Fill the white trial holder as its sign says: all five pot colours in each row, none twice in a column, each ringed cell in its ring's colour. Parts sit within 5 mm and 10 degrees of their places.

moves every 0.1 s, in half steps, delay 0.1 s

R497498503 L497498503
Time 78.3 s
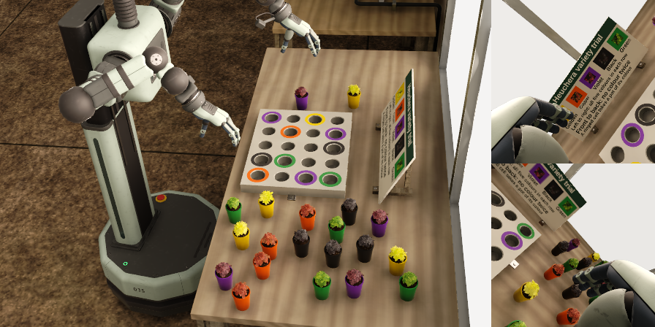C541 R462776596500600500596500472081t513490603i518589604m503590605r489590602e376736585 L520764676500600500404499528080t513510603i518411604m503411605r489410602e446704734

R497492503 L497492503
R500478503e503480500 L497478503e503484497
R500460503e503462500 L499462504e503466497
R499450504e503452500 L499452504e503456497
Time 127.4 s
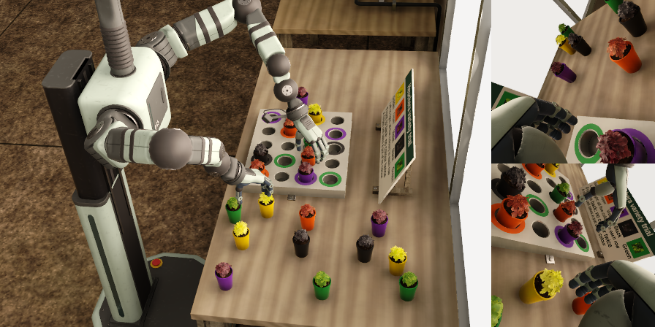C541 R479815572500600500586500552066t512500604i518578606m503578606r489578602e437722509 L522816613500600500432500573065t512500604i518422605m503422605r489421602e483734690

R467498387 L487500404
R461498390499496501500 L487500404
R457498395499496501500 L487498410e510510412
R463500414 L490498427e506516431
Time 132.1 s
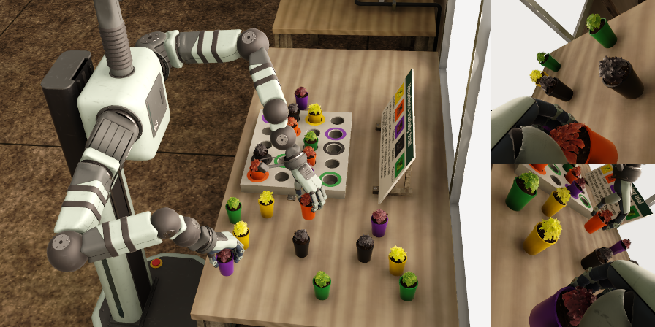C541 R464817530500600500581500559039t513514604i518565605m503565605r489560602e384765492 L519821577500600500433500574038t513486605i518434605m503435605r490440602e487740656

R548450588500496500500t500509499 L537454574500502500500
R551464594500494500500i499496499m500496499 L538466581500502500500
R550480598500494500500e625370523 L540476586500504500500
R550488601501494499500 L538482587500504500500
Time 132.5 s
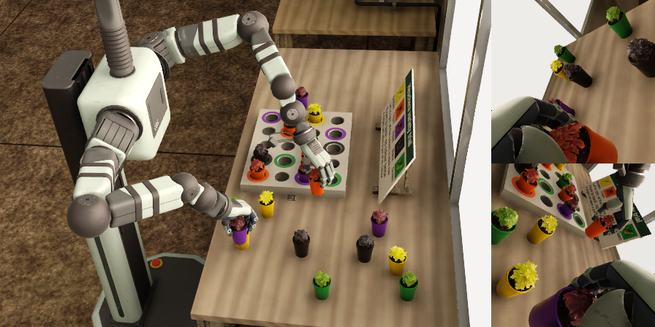C541 R474810548500600499579501562039t512514604i518565605m503565605r489560602e406734492 L527813593500600500434500575038t513486605i518435605m503435605r490441602e487734670

R550494604501494499500i500495500m501496499 L538488587
R548496605501494499500 L537492589500502500500e494504561
R546498605501494499500 L534496591500504500500e492508560
R543498605501494499500 L531498591e490508557
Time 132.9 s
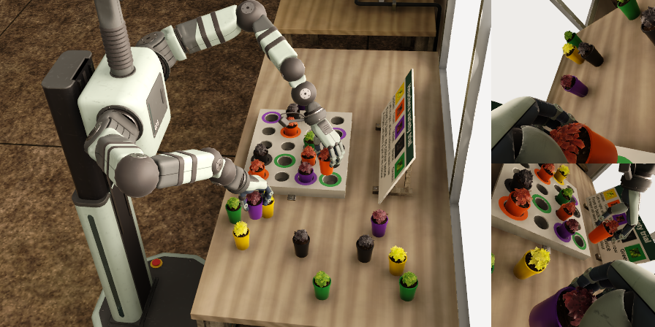C541 R484809570499600499576501565039t512514604i518565605m504565605r489560602e432722505 L535812611500600500436500577038t513486605i518435605m503435605r490441602e485734684

R541498607501494499500 L530498593500504500500
R537498605501494499500 L527498593
R536498607500494497500 L524498593500502500500
R533498607500494497500e569502589 L523498592500502500500
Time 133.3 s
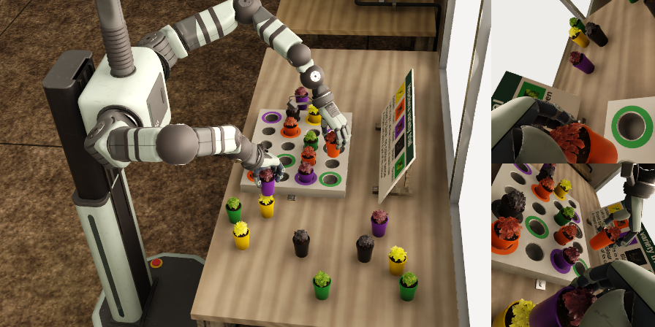C541 R492809592500600500573500568039t512514604i518565605m504565605r489560602e450719523 L542812631500600500437500578038t513486605i518435605m503435605r490441602e481734696

R530498607500494500500e561508590 L520498592500504500500
R529498606500494500500 L518498593
R527498607501494499500 L514498595501502499500
R524498607501494499500 L513498593501502499500
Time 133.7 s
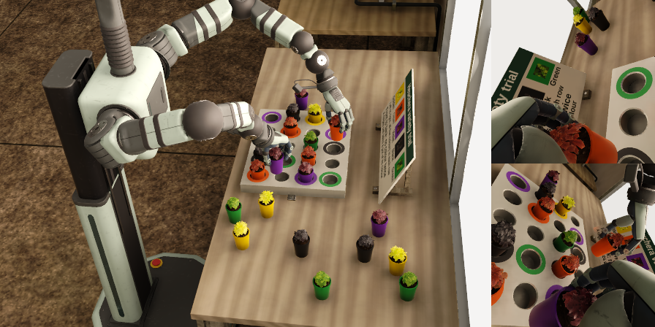C541 R499809615500600500570500572039t512514604i518565605m504565605r489560602e461720543 L546812650500600500439500579038t513486605i518435605m503435605r490441602e477735705

R523498606500494500500 L510498593500504500500e485514530
R522498607500494500500 L509498592
R520502606501494499500 L507500590500502500500
R519504604501494499500 L507500585
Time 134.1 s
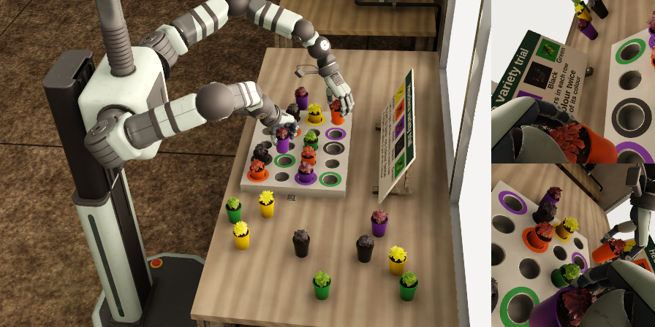C541 R504810638500600500567501575039t512514604i518565605m504565605r489560602e465723564 L548812670500600500441500580038t513486605i518435605m503435605r490441602e473737711

R514508592501494499500 L504502573501502501500
R511510578e504538571 L502502558501504501500
R508514552501498499500 L501504540
R505516530 L499504527501500499500
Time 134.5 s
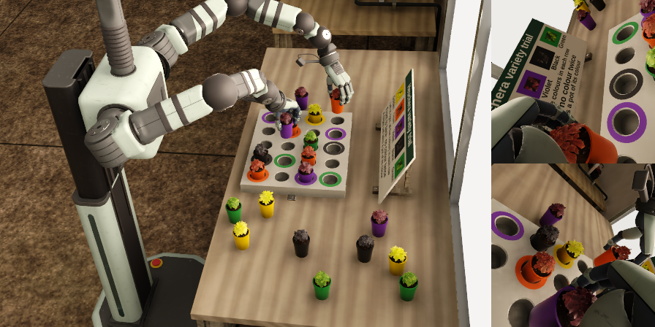C541 R507812655500600500564500576039t512514604i518565605m504565605r489560602e466730578 L550813683499600500442500582038t513486605i518435605m503435605r490441602e472738713

R502510510 L499502513
hold
hold
hold
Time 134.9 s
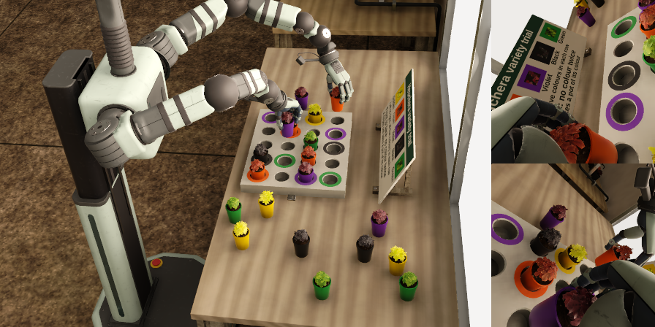C541 R507814656500600500564500577039t512514604i518565605m504565605r489560602e466731580 L550814685500600500442500581038t513486605i518435605m503435605r490441602e472739713

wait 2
R496498496t501509499m500496499 L496496496
L496496493
R497498494
hold
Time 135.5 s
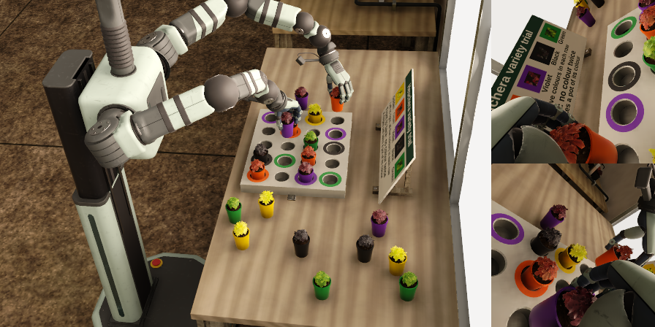C541 R507814656500600500564500577039t513514604i518565605m503565605r489560602e466731580 L550814685500600500442500581038t513486605i518435605m503435605r490441602e472738713

hold
hold
R496520499 L497518500
R496540499 L497538500
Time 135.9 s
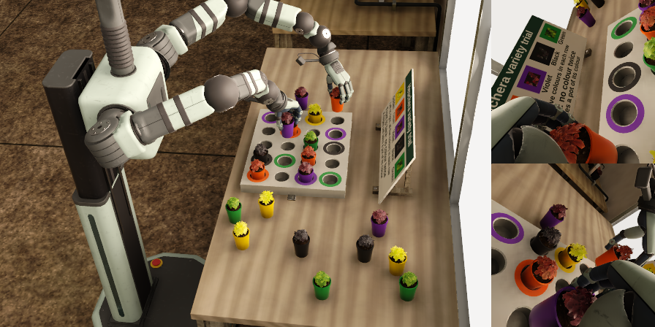C541 R507815656500600500564500577039t513514604i518565605m503565605r489560602e466732580 L550815685500600500442500581038t513486605i518435605m503435605r490441602e472739713

R499556499e510548507 L497554500
R500558497e513560504 L497556500
R496556499e509556503 L497554500
R497544497e504542507 L496544499
